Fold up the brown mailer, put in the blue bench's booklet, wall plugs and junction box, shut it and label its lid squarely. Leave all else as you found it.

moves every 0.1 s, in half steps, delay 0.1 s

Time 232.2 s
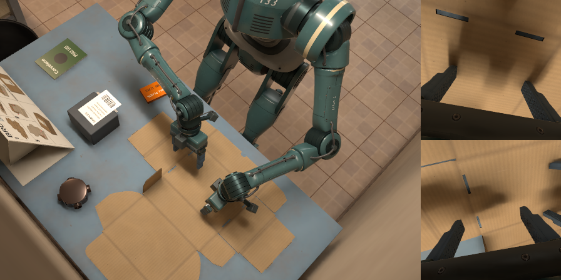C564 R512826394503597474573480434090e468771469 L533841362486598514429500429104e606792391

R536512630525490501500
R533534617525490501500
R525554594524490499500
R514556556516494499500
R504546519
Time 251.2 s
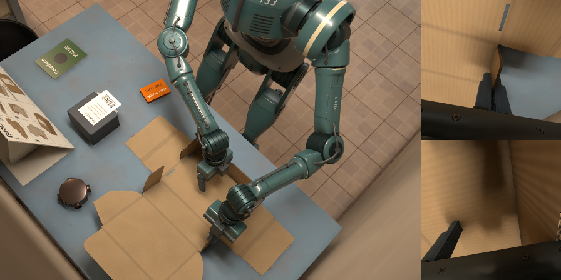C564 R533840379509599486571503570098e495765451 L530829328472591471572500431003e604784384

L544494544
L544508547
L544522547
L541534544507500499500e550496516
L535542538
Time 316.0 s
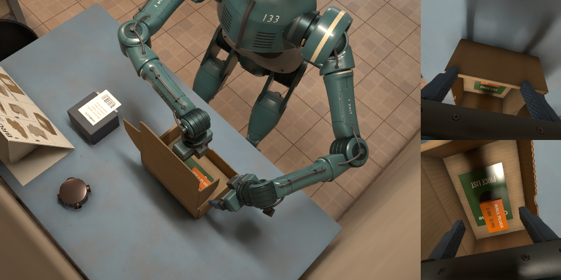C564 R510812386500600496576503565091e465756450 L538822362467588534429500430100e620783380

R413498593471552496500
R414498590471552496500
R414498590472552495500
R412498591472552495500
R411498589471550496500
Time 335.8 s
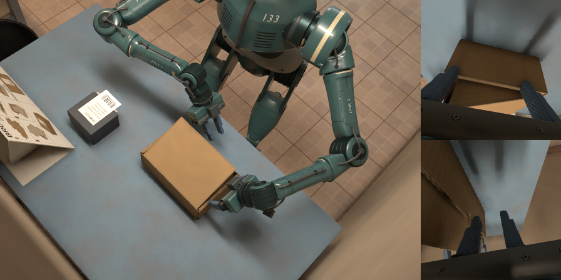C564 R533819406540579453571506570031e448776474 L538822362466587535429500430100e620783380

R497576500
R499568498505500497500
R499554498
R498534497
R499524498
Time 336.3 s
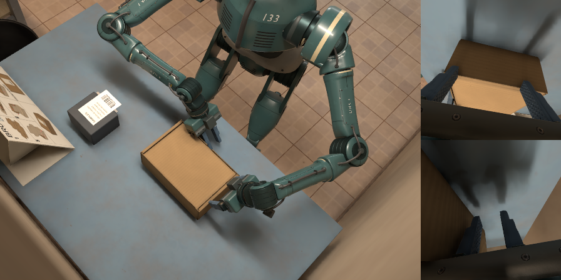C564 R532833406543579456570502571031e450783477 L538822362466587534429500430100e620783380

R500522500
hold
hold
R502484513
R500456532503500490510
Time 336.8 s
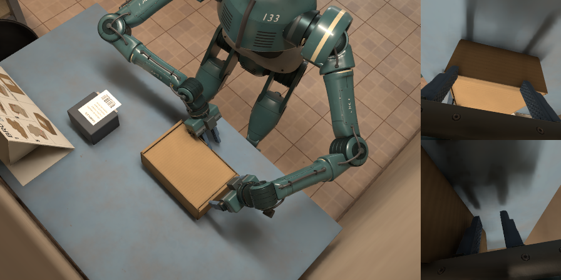C564 R532834406541580456570503571031e450783476 L538822362466587535429500430100e620783380

R485462559500500493500
R468492583
R456508590
R446508580
R436508569500500500500
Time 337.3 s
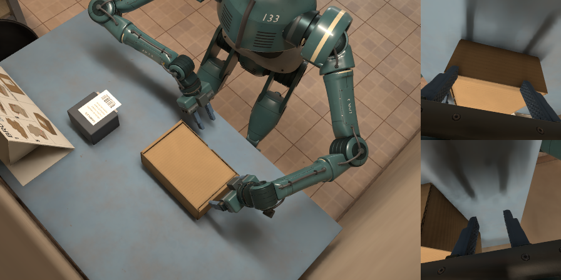C564 R526829423543579456570501571041e442780492 L538822362466587535429500430100e620783380

R424508556497502507500e472458596
R381508525483506531500
R336506496468512559500
R319494486463516572500
R321476489460516575500
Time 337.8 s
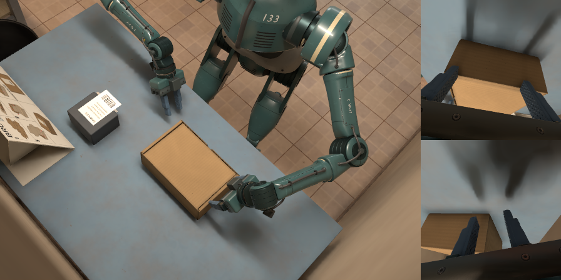C564 R494831433517579441570533564041e436771519 L538822362466587535429500430100e620783380

R335460501458516576500
R358454517460516575500
R393458536466514566500
R430468549471512552500
R464484535482508530500
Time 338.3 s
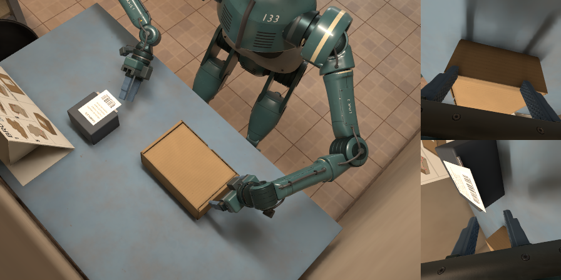C564 R457821439465548420537586535041e439765540 L538822362466587535429500430100e620783380

hold
R498502497
R499502496500500500500
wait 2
R483510497
R469516497503498500500
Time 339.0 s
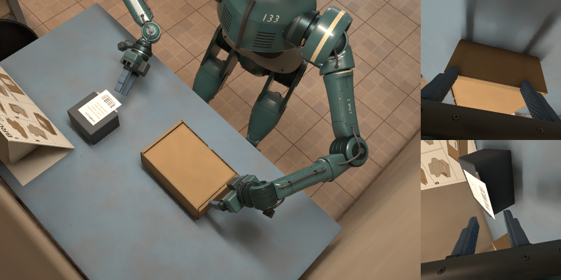C564 R455819442459540418530591529041e441764544 L538822362466587535429500430100e620783380

R467516491
R476510483500500500460
R487504485
R495496493
R499492498
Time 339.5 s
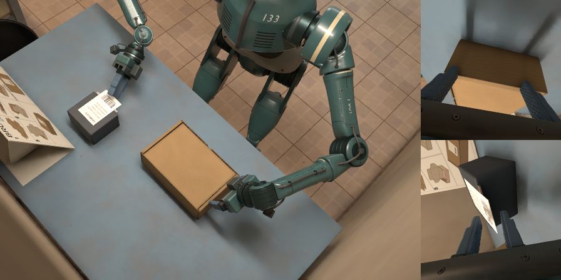C564 R448822440459540418530591529026e441764544 L538822362466587535429500430100e620783380

R499492498
R499494498
R500496497
hold
R500498497
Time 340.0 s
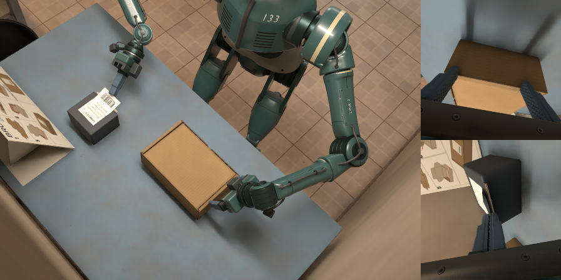C564 R448819440459540418530591529000e441762545 L538822362466587535429500430100e620783380

R500480497
R497454492
R486426483
R474412474
R481440479
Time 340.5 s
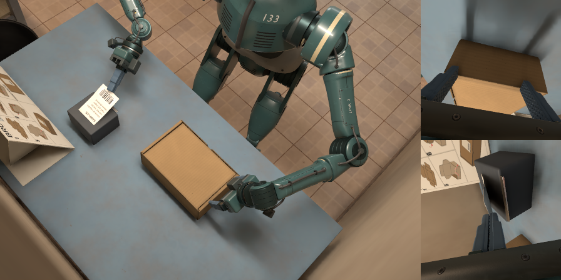C564 R447810439459540418530591529000e442758547 L538822362466587535429500430100e620783380

R492478489
hold
hold
R527496462
R556490427e464546408
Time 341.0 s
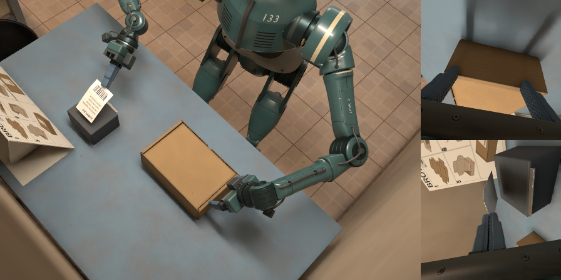C564 R445802436459540418530591529000e442756549 L538822362466587535429500430100e620783380

R575490415
R584492424
R592498436
R595500441e506554366
R597500444
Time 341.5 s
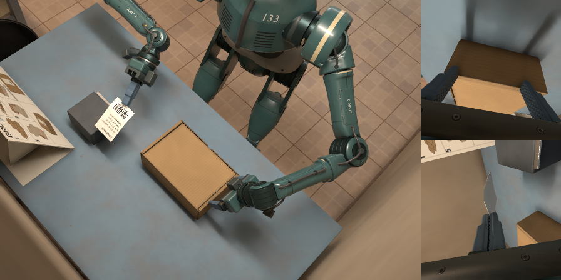C564 R464799418459540418530591529000e436771519 L538822362466587535429500430100e620783380

R597502444 L501532504498500497460
R599504445502498499500 L501514504497500495460
R599502445e558536381 L499492506497500495460
R600500447e568528384 L491474509495500496460
R599500450e577524394 L481462511496500498460
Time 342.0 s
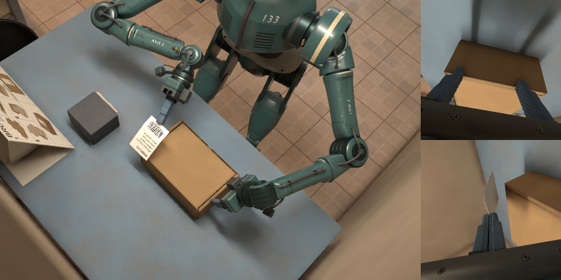C564 R491799404460541418530590530000e446783484 L538822362467588534429501430079e620783380

R600502451498500501500e583522405 L465470517496500498460
R594506453 L456486524496500498467
R561528472 L452496526
R524550493 L450498526499502498500
R507556507500498500500 L448500527499502498500
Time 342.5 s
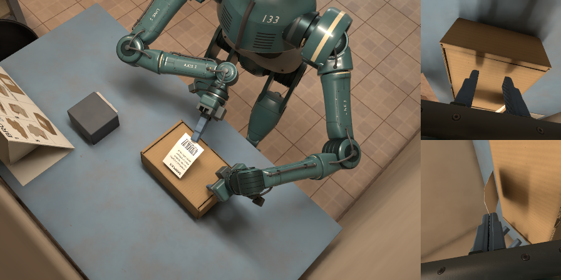C564 R515801392459540418530591530000e466789462 L529816367469590531429500430034e613782378

R509552513 L449500528498500497500
R513548515 L452500526
R512546514 L454500525497500500500
R506530508 L470500516
R502512503
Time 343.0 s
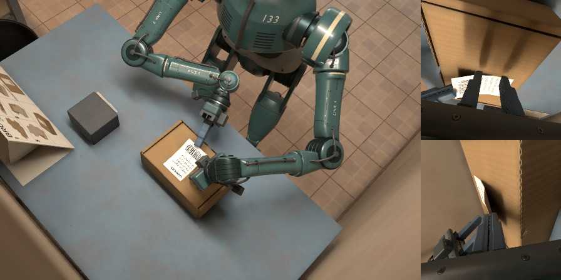C564 R517815395460540418530591530000e468795466 L515816374471591530428500430028e601782378

hold
hold
hold
hold
R501498502
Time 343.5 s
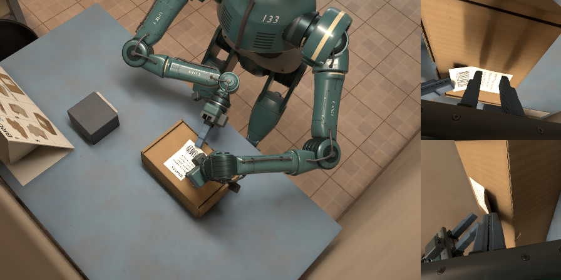C564 R517816395460540418530591530000e468796466 L514815375470591530428500430028e600782378

R502498503e499494496 L501500502
hold
L501500502
hold
hold
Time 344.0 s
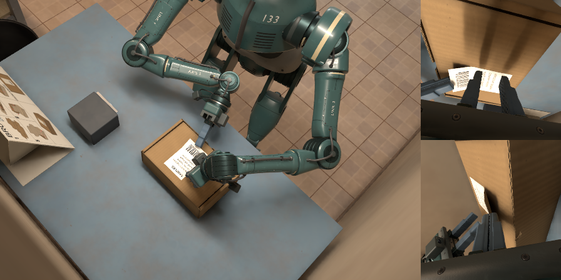C564 R518816396460540418530591530000e468795466 L514815375470591530428500430028e600782378

L458502542
L425506577502498499500
L438524565
L479540522
L500534500500500500500
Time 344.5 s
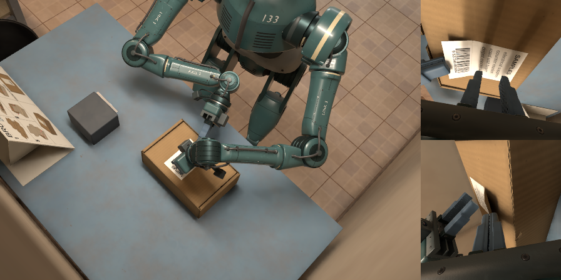C564 R518816396460540418530591530000e468795466 L503818386471591530429500430028e592785380

R501498502500500500516
R502494503
R504490509
R517484520
R518480526502500499500 L502508499
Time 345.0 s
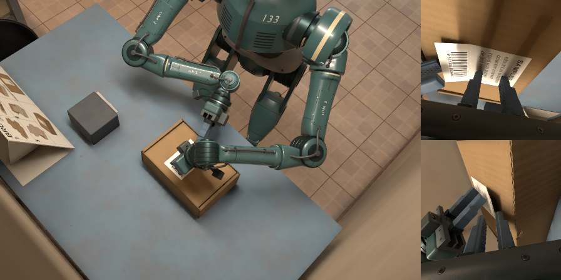C564 R518815397460540418530591530016e468795466 L503820386470591530429500430028e592786381

R492478537509500491500 L503492500
R464478550516500484500 L509474506
R449478556519500482500 L527474528
R448476558519500482500e444482552 L543492543
R448476558519502482500e443478555 L535520532
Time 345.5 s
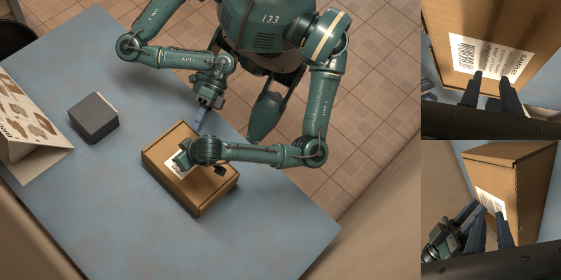C564 R514809408465551422538584538016e462795472 L506817388470591530429500430028e594785380

R450476554516502481500 L514534512
R470486533509500489500 L501526502
R491496511 L499510498
R500502500
hold
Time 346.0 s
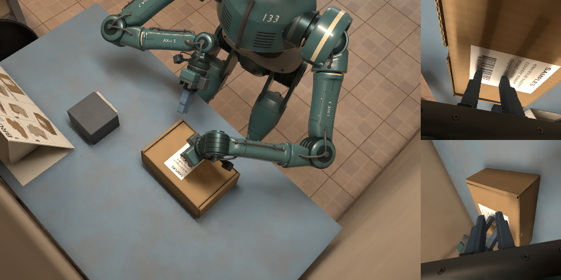C564 R505804419472563428547575547016e452791483 L510821393470591530429500430028e599788381

hold
hold
R499500498
R498500497502500499500
hold
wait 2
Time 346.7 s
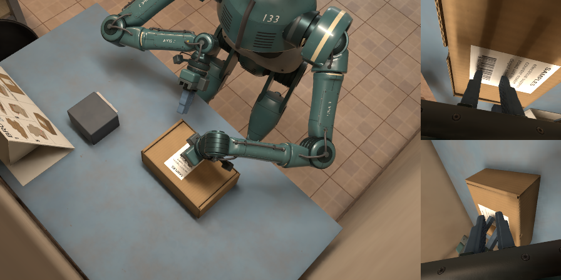C564 R504804418472564428547574548016e452791483 L510821393470591530429500430028e599788381

R499502496 L499508496 B499500499
R498502490 L500508490499498498500 B497501496
R498500480500498500500 L502508482499496498500 B493501492
R498500472500494500500 L502508472500494500500 B490502489
R498500470500494500500 L501508467502494499500 B488502486
R495502469500494500500 L502508466500494497500 B487502485
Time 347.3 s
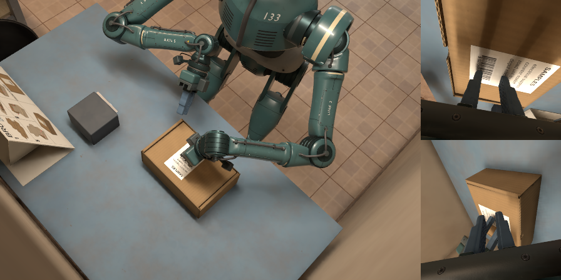C564 R504805418472564428547574547016e453790486 L510821393470591530429500430028e599788382

R497502470500494500500 L502508469499494498500 B488502486
R496500475500496500500 L500508474 B490502488
R498500481500496500500 L501508482500496500500 B493502492
L500508490 B496501496
hold
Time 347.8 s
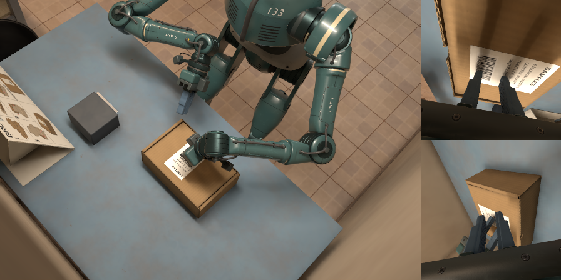C564 R504804418471564429547574547016e457789494 L510821392470591530429500430028e599787384

L500508497
hold
hold
R501500502 L500504500
R498500507500500497540 L501502502
R480496511507500492540 L501480502
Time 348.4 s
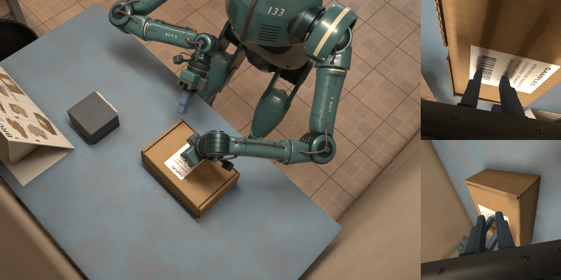C564 R504805418472564428547574547018e457788495 L510821392470591530429500430028e599787384

R460492514516500485540 L506452498500500500540
R449488516518500481539 L526440479500500500540
R449488516518500481500 L552448456500500500538
R450488518520500481500 L566452444
R451488516520500481500 L566454444
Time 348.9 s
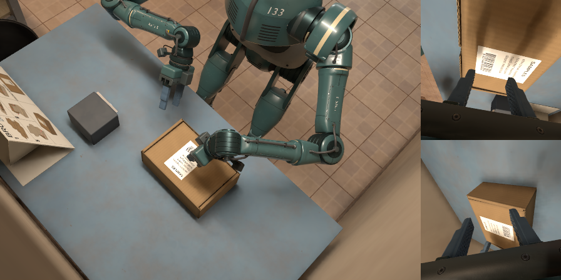C564 R493802422482576438557559557063e451783504 L518809387470591530429500429054e603782382

R450486518518500481500 L566454444
R451488516516500482500 L561458448
R470492511511500488500 L538474467
R490498503 L514490489
hold
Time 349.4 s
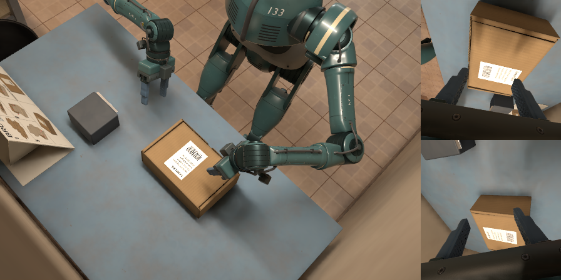C564 R483799426494586449564542564070e446777513 L531799375470591530429500429070e615776379

hold
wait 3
R501500502
hold
hold
hold
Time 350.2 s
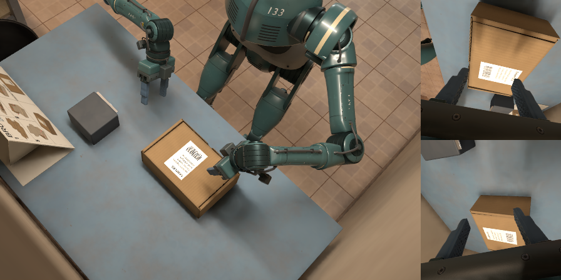C564 R483799426493586449564543564070e446777513 L532799375470591530429500429070e615776379

hold
hold
hold
hold
hold
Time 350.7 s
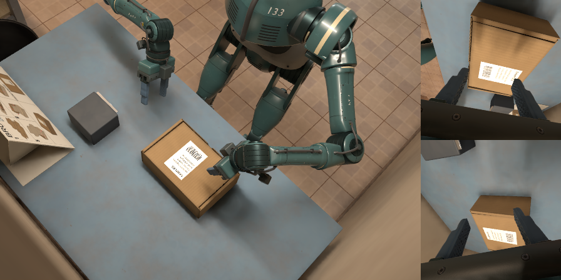C564 R483799426493586449564543564070e446777513 L532799375470591530429500429070e615776379

hold
hold
hold
hold
hold
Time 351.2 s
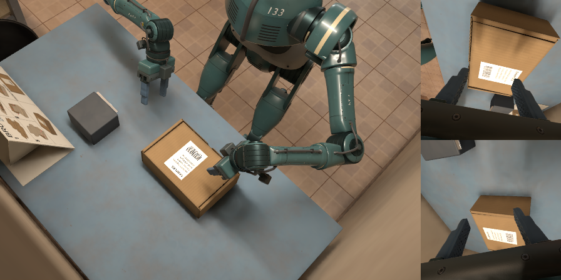C564 R483799426493586449564543564070e446777513 L532799375470591530429500429070e615776379

done
